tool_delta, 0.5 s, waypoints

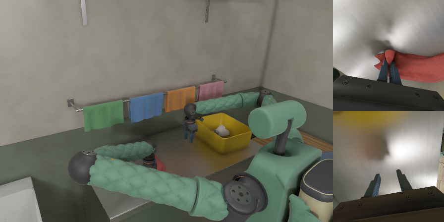R 167 819 1431, 0 100 0, 57 0 -82, 44. L -77 928 1146, 0 100 0, 40 1 92, 7. Base. Camera 948, 1 40 92, 100 -3 0

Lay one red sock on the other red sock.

R502500500500500497500 L531558428499500468501 B500500500
